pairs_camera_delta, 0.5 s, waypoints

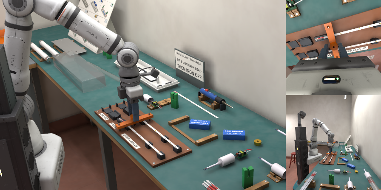R -31 69 1494, 7 90 43, 34 39 -86, 35. Base. Camera 761, -8 -90 -43

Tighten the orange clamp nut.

position x=+0 y=+0 z=+0 rotation rx=-4.1 ry=-51.4 rz=-25.0 | base forward=+0 left=+0 turn_left=+0.0
